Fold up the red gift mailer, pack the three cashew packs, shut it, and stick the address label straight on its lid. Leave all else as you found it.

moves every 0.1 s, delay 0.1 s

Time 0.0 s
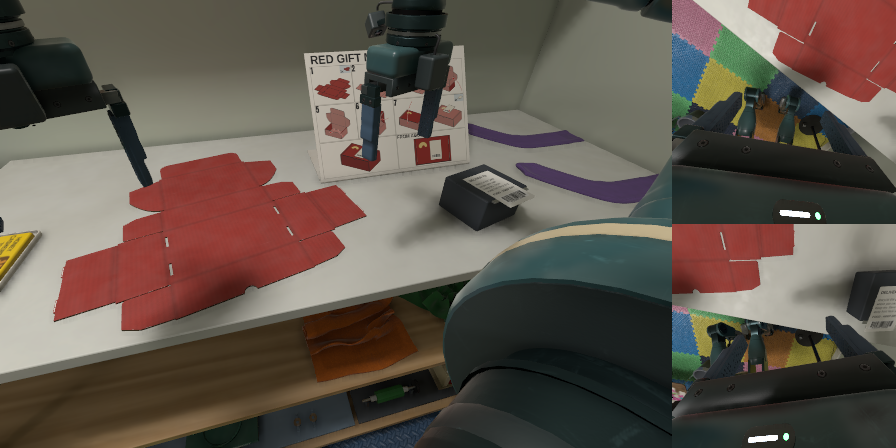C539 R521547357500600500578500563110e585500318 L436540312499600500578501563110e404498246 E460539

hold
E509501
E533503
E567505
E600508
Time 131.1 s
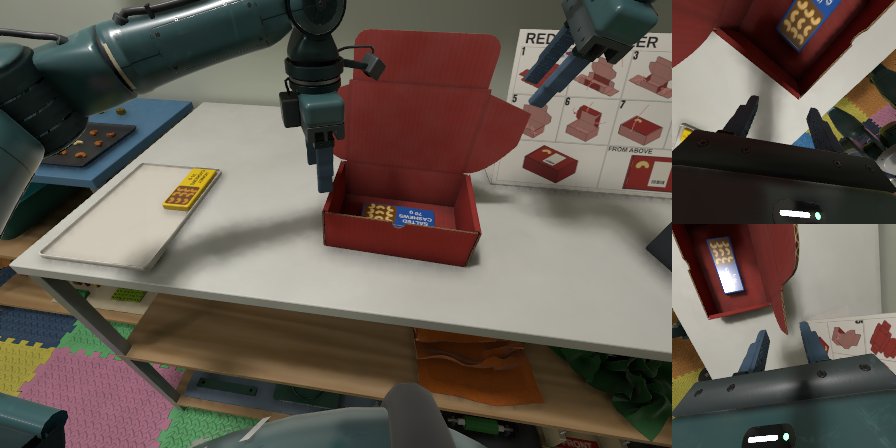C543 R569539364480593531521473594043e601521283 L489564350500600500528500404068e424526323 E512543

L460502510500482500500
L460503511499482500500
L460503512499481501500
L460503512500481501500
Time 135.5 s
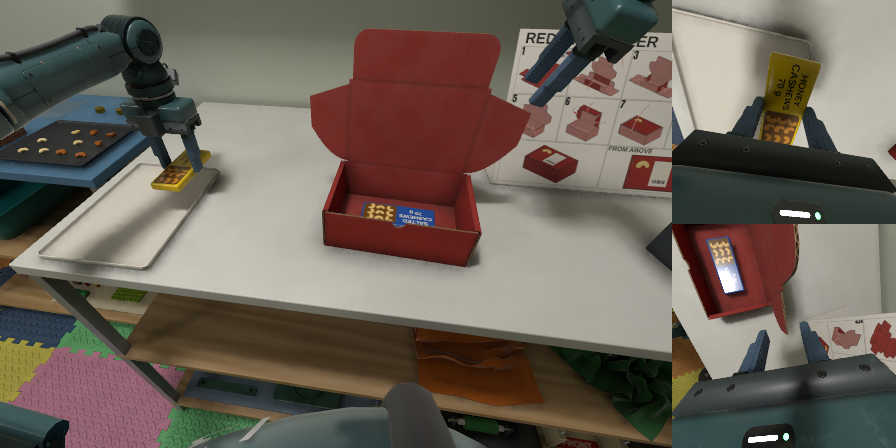C543 R569539364481593531521473594043e601521283 L425578379500600500598500479055e397533311 E512543

L533485473499519500500e497493497
L534489473499519500500e498493497
L535490473500520499500
L535491476500520499500
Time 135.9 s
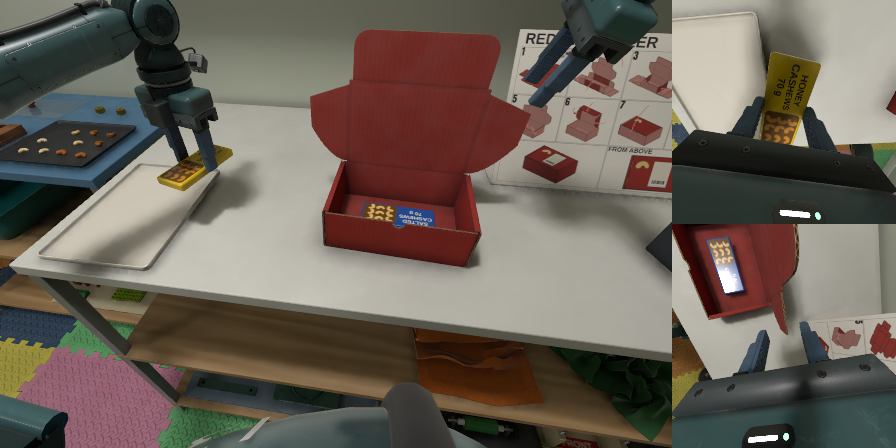C543 R569539364481593531521473594043e601521283 L439571368500600500589501454055e395530309 E512543

L536491480499519500500
L538493484499520500500
L538495487500519500500
L537496488500519499500
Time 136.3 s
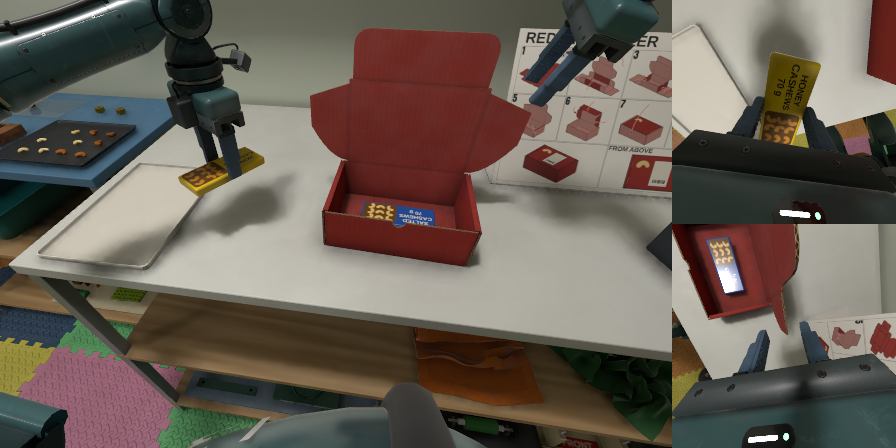C543 R569539364481593531521473594043e601521283 L454567358500600500571500430055e399528312 E512543

L537496488500519499500
L537495488500519500500e521493511
L538495489500520500500e525492512
L538496491500519500500e527495512
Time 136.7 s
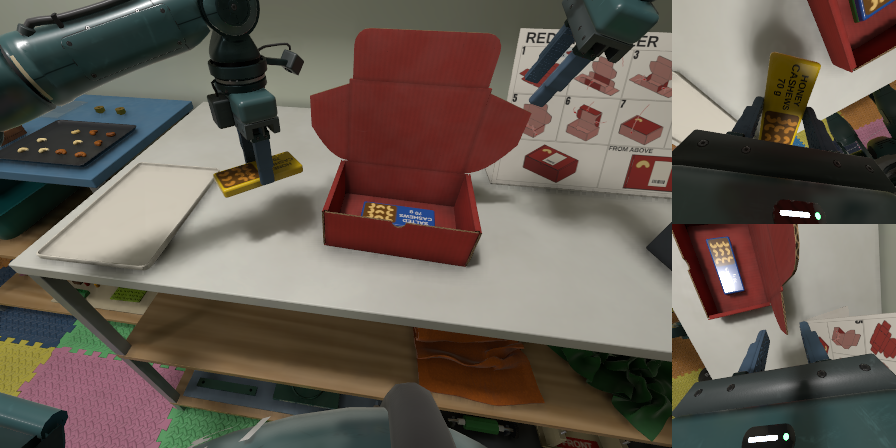C543 R569539364481593531521473594043e601521283 L470565353500600500549500413055e407527316 E512543

L539498493500519499500e529498512
L539499496500519499500e531497511
L539500500500519500500
L540501502500519500500
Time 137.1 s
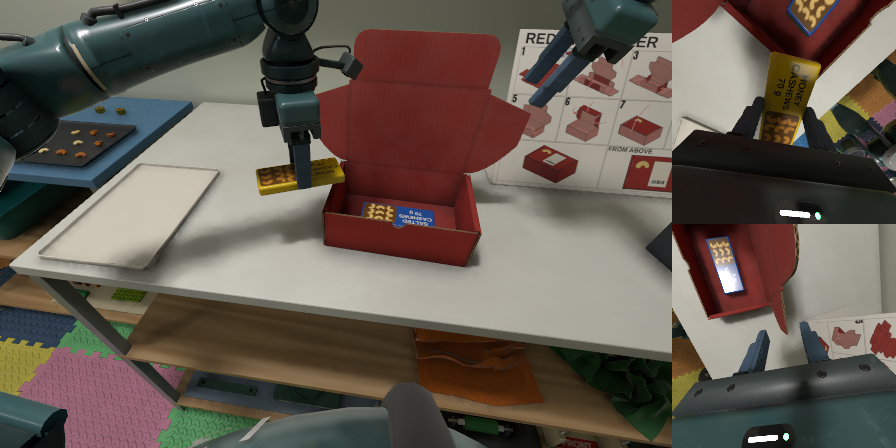C543 R569539364481593531521473594043e601521283 L487564350500600500522500402055e419525321 E512543

L541502504500520499500
L543504505500519499500
L546506505501518500500
L548512504501514500500
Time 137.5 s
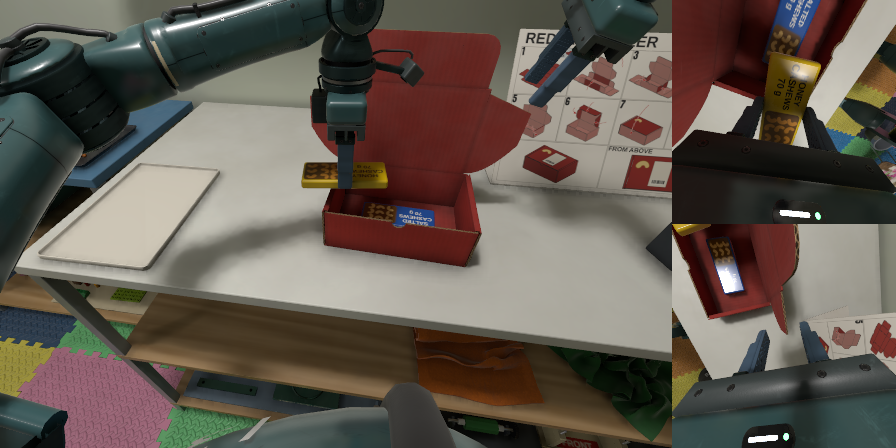C543 R569539364481593531521473594043e601521283 L504565351500600499493499400055e436526325 E512543

L547519503501509500500e544505498
L537532502e535510498
L524540502
L510533502
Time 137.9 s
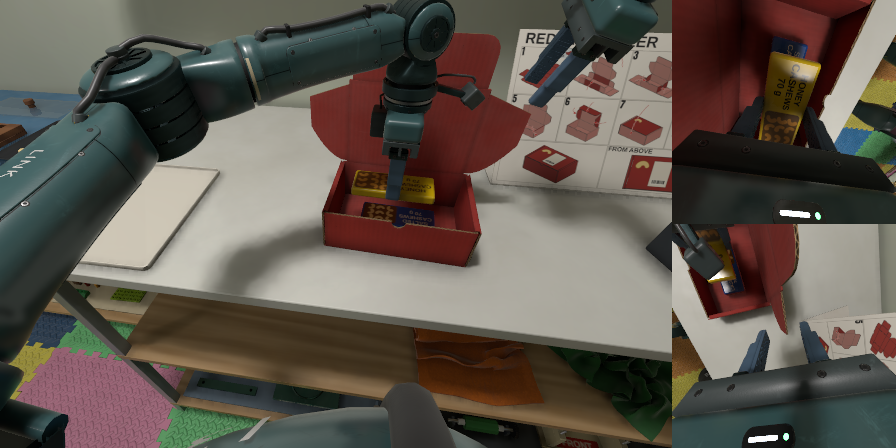C543 R569539364481593531521473594043e601521283 L522571352499600500478500402055e455528324 E512543

L503520501500500499500
L500512500
L499511500
L499507500
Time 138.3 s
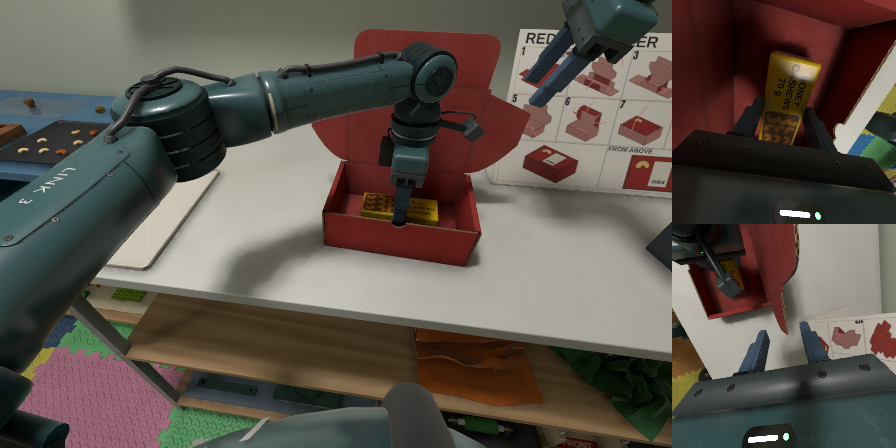C543 R569539364481593531521473594043e601521283 L526584353500600500478500402055e457534325 E512543

L500503500500500500513
L500501500500500500500
hold
hold
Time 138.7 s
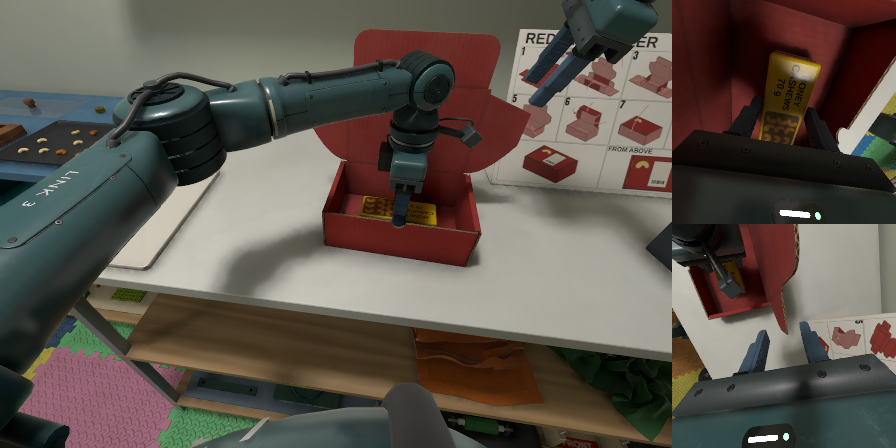C543 R569539364481593531521473594043e601521283 L526586353500600500478500402065e457535325 E512543

hold
hold
L498478500500500500476
L495457498
L488448495501500499500
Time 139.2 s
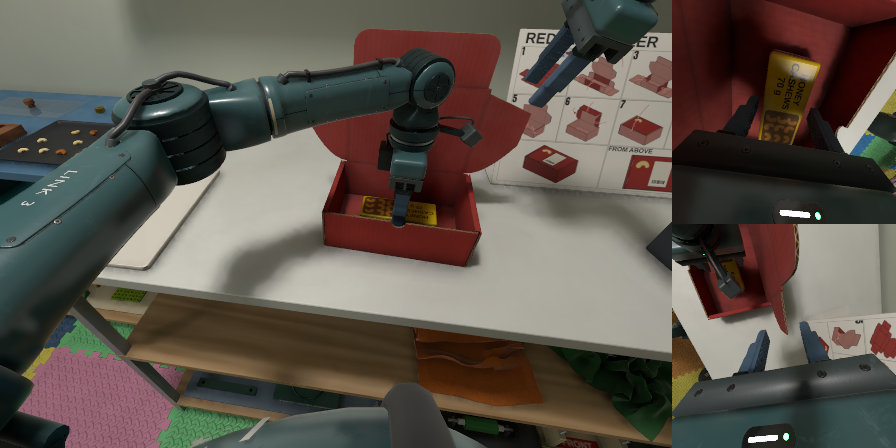C543 R569539364481593531521473594043e601521283 L526583353500600500478500402067e457533324 E512543

L480453492501500498500e476475500
L472458490502500496500
L467462491503501494500
L463464497504501493500
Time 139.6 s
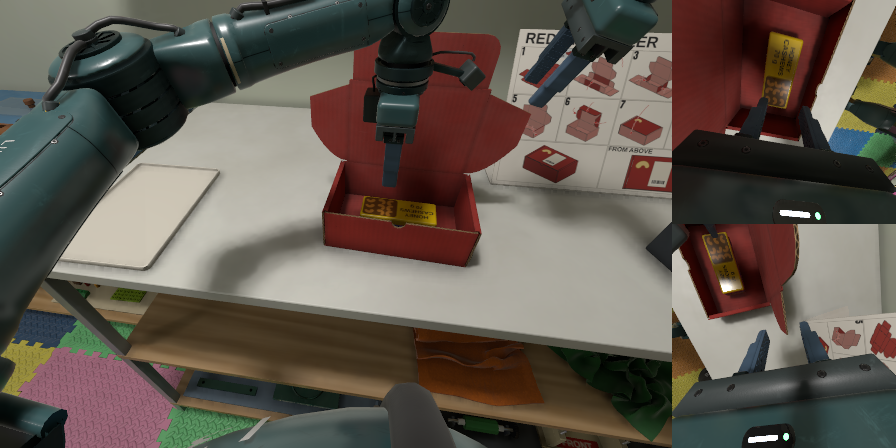C543 R569539364480593531521473594043e601521283 L518562350503600502478503403044e447523325 E512543

L461466504504501493500
L462469512505501492500
L462472521505501492500
L464476530505501492500e471497492
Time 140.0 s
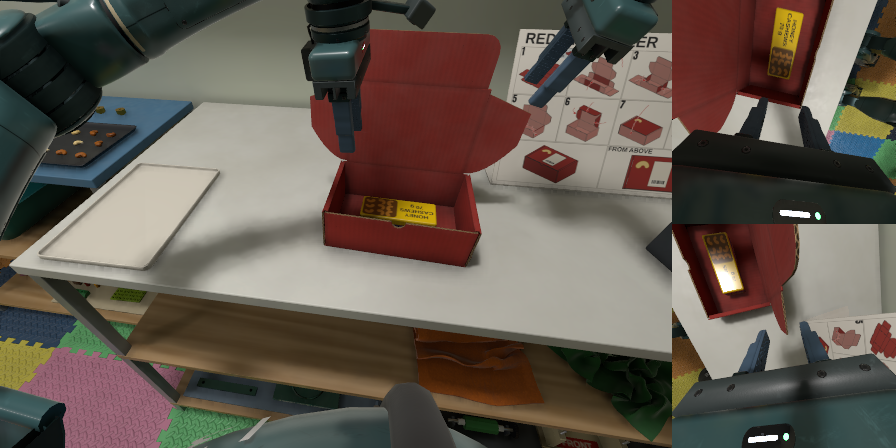C543 R569539364480593531521473594043e602521283 L504549350513599508477511403044e428520323 E512543

L468480536504501492500e479497493
L473485542504501493500
L481490545504500494500
L500496544504500496500
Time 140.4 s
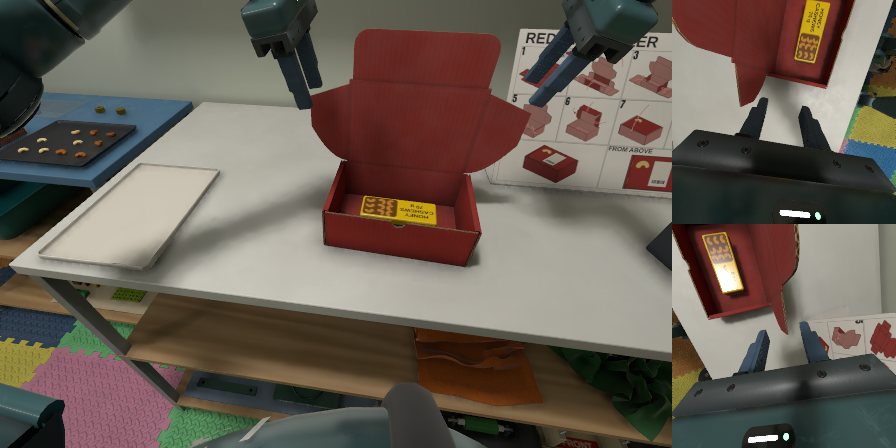C543 R569539364481593531521473594043e602521283 L489539363525596514477520405044e419519320 E512543

L517500537503500497500
L518502522
hold
hold
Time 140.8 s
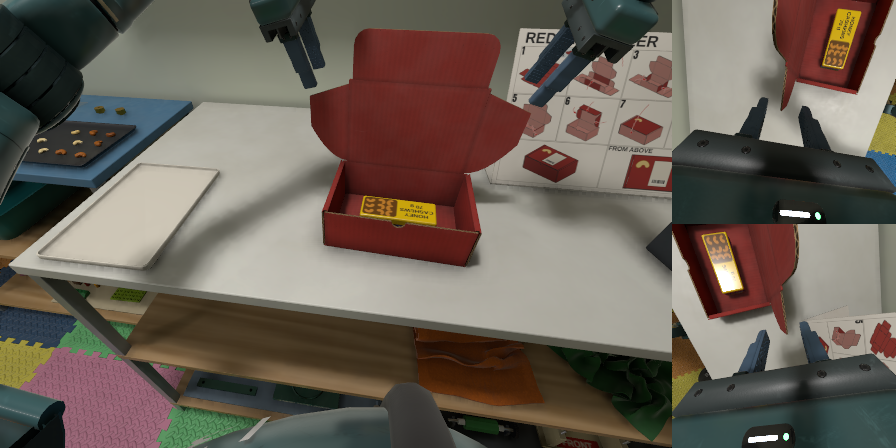C543 R569539364481593531521473594043e601521283 L491537381531593518478525406044e428519322 E512543

hold
hold
R496513504500500500490 L504514501500499500490
R492527508 L508527502500497499500
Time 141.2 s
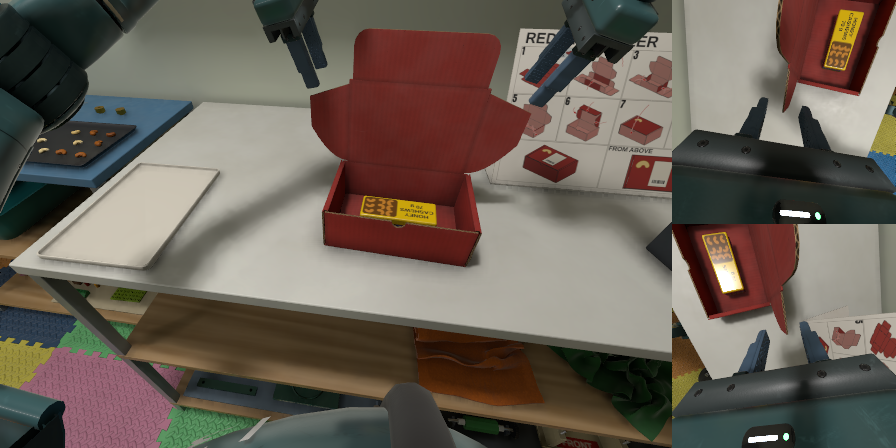C543 R569539364481593531521473594043e601521283 L491538381531593518479526406044e428519322 E512543

R490534510 L510534502500496499500e496515503
R491531508500500501477 L509531501500497499478e495512501
R493518499 L505519495e492508499
R496507491500500500475 L500508489500499500474e488505497
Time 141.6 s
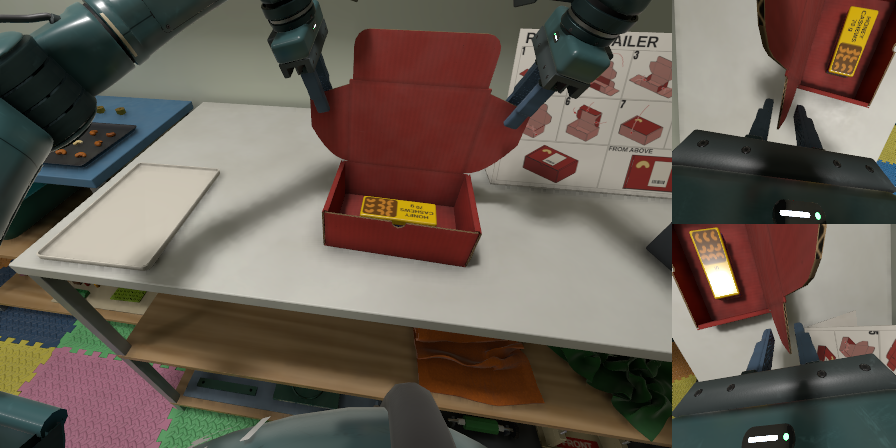C543 R566551367480593531521474594025e601527285 L495550382531593520483526405025e427525323 E512543

R497501486 L497501486e489503498
R497502486 L497501487
R499502492 L498501492
R499502496500501500500 L499501496500499500500
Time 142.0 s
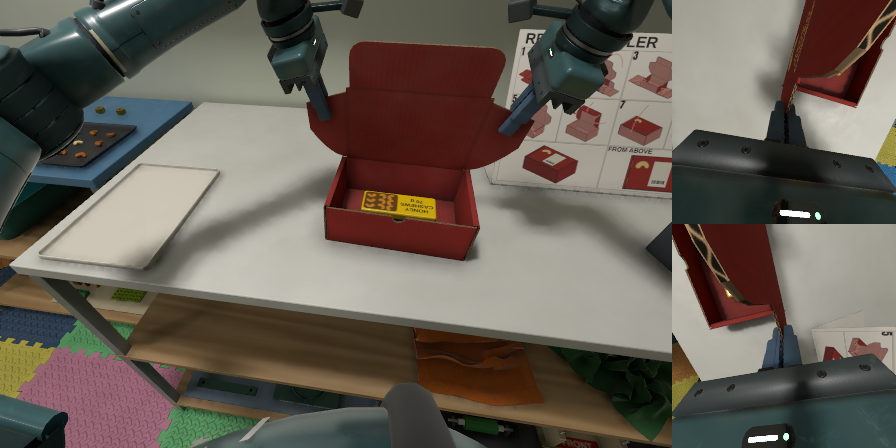C543 R564553363480593531522474594002e605529282 L495552377531593521484526405002e422527322 E512543

R499502496500507502500 L499500496499493498500
R498503493501513504500e510501491 L499501493499487496500
R498502492502517504500 L500501492499483495500
R498502493502518505500 L500501493499482495500
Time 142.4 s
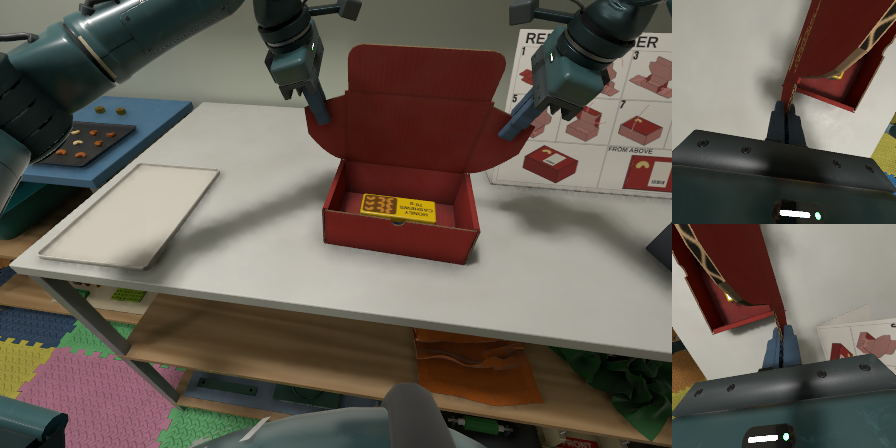C543 R563554361480593532529474592002e607530280 L494553375531592522491526404002e419527321 E512543

R497503495502518505500 L501501494499482495500
R497503495501518505500 L501502494499482495500
R496502495501519505500 L501501494498482495500
R496502495501518505500 L502501494498482495500
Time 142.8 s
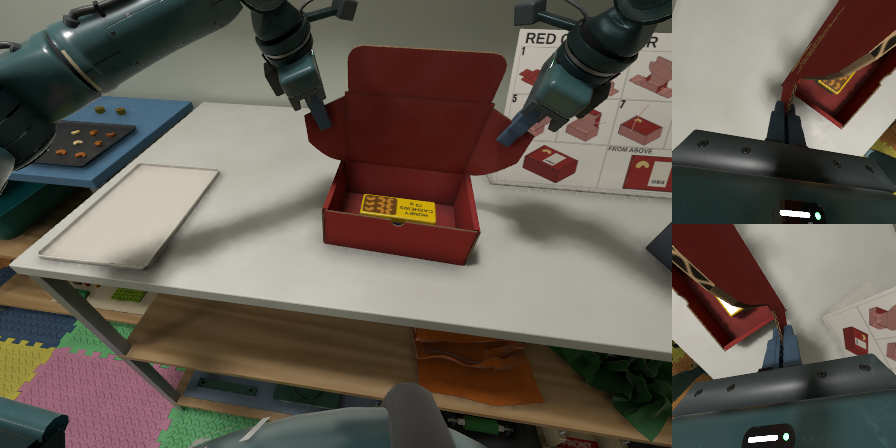C543 R562555358484591539554475580002e610531277 L494554372531590530518526405002e415528320 E512543

R496502495502518505500 L503501495499481495500e498498499
R495502495502518505500 L503501495499481495500e499496499
R494502496502518505500 L503501494498482495500
R494502497501518505500 L503501495498482496500
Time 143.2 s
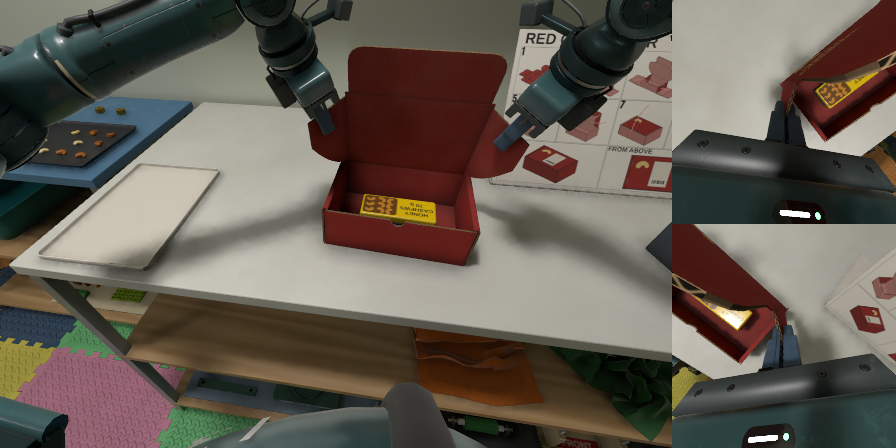C543 R561555356490588546578479559002e611531276 L495554369529588538547522415002e414528320 E512543

R494502497502518505500 L504501495498482495500
R494502497502518505500e499498501 L504501495499482495500
R493502498502518505500e497498503 L504501495499482495500
R493502498502518505500e496498504 L505501495498482495500
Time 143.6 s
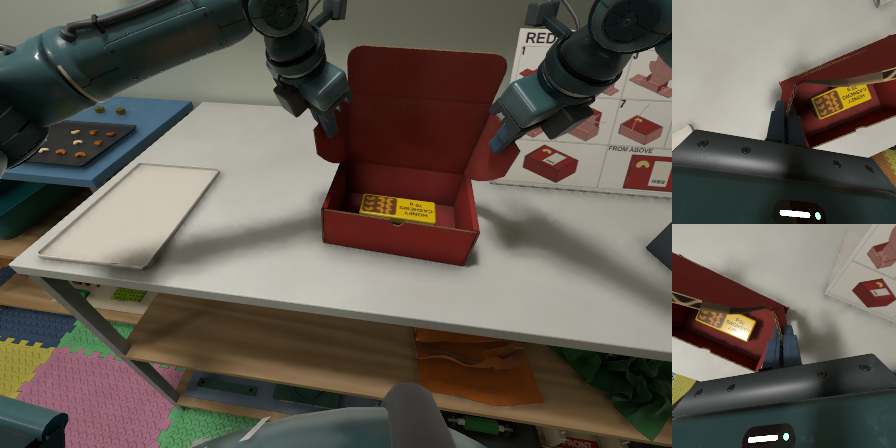C543 R558556354496587549592484535002e611531276 L496555367525586544570516430002e415528320 E512543

R493502499502518505500 L506501496498482495500
R493502499502517505500 L506500496498482495500
R493502500502517505500 L506500496498482495500
R492502500502518505500 L506500497498482495500
